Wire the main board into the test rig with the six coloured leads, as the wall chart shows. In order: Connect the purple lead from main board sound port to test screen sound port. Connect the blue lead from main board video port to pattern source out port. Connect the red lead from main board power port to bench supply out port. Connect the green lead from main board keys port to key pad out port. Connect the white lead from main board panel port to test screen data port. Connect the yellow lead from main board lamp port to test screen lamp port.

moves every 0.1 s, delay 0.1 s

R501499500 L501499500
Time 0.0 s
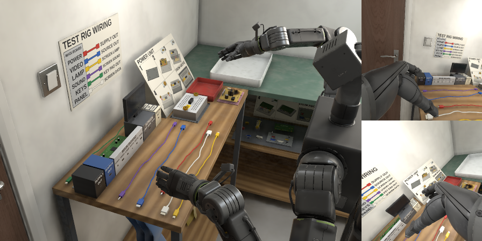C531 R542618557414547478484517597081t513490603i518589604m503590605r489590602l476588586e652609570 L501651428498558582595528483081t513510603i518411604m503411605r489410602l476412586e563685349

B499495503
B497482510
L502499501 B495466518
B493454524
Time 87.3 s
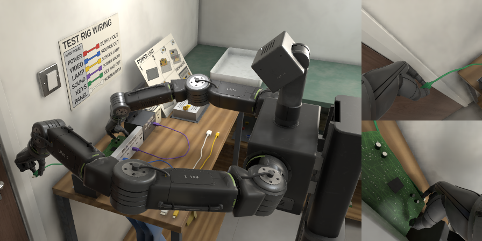C531 R440703548538589524411529535038t512505605i513574605m505537562r492533555l482533550e519643537 L394667451498600504594503465003t513473605i514453606m506462552r491464547l482465543e476628393

R504504500
R502502500
R500501501
R498500501t500498500i500502500
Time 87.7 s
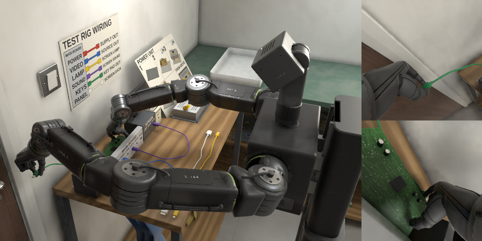C531 R441704548538589524411529535037t512505605i512573605m505537562r492533555l482533550e519643537 L395667451498600504594503465003t513473605i514453606m506462552r491464547l482465543e476628393

R497500502i500503500
R496499502
R495499503500500501500t500498500i500503500
R495499503500500502500t500498500
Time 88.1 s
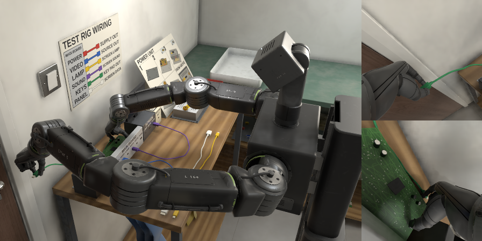C531 R439705548538589524411529535041t512503605i512576605m505537562r492533555l482533550e518645534 L394667451498600504594503465003t513473605i514453606m506462552r491464547l482465543e476628393

R496499502t500497500i500503500
R497499502500500502500
R498499502i500501500
hold
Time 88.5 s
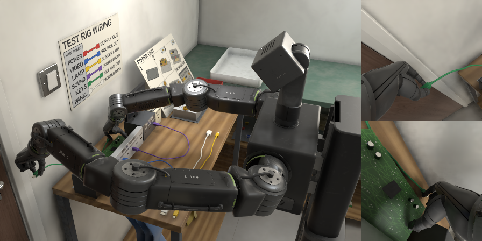C531 R437705549537590524410527535046t512500604i512579605m505537562r492533555l482533550e517646532 L394667451498600504594503465003t513473605i514453606m506462552r491464547l482465543e476628393

R501496500
R503492500t500502500i500497500
R503488502501500502500t500508500i500491500
R502485503502500504500t500512500i500488500
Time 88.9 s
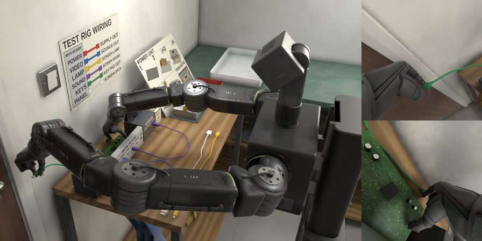C531 R437703549536590524410527535044t512501605i512577605m505537562r492533555l482533550e517646532 L394667451498600504594503465003t513473605i514453606m506462552r491464547l482465543e476628393

R499484504503500507500t500511500i500488500e504487510 Le499500504
R496484504504500510500t500510500i500488500
R493487504504500512500t500508500i500489500
R490491505505500514500t500509500i500495500
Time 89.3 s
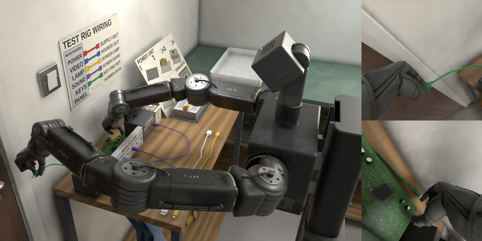C531 R435699550529592527408519536023t512514605i512562605m505537562r492533555l482533550e518642536 L394667451498600504594503465003t513473605i514453606m506462552r491464547l482465543e476628393

R488496506505500514500t500499500 Lt500487496i503514494
R487499506505500513500t501504499i501493499m500500499r500501500
R488502506504500511500t500501500i500498500m499500500
R490504505503500508500t500505500
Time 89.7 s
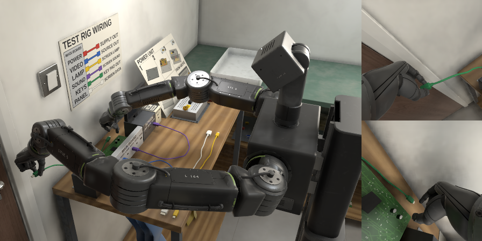C531 R431698552516593532407504536015t513518604i513555605m505537562r492534555l482533550e520640538 L394667451498600504594503465003t511473604i516453606m506462552r491464547l482465543e476628393

R493505503502500506500t500501500i500499500m500500501 Lt504486496i499513495
R496505502t501506499i501494499m500500499r500500499l500500499
R499504501t500501500i500499500m501500500r500500501l500500501
Rt500501500i499502500
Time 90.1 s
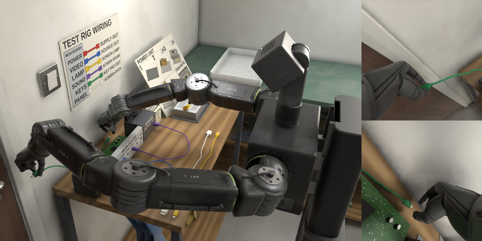C531 R428700553511593534407497536009t513523604i514552605m505537562r492534555l482533549e519642537 L394667451498600504594503465003t512473605i513453606m506462552r491464547l482465543e476628393

Rm500500501l500500501
hold
hold
hold
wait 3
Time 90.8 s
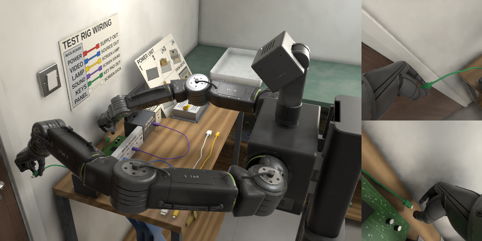C531 R427700554510593534407497536011t513523604i512555605m505537563r492534556l482533551e519643537 L394667451498600504594503465003t512473605i513452606m506462552r491464547l482465543e476628393

hold
R502500499500499500500
R501501499500498500500
R500502499501497500500
R500504498501495500500
R498510497502492501500
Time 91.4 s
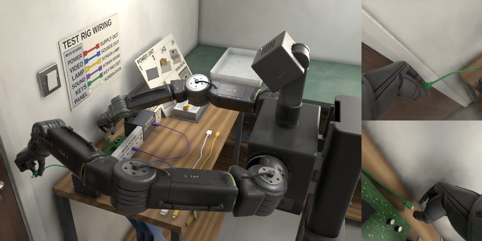C531 R427700553509593535406497534011t513523604i512555605m505537563r492534556l482533551e519643537 L394667451498600504594503465003t512473605i513452606m506462552r491464547l482465543e476628393

R497516496502490501500
R497518497502492501500
R499516498
R500512499
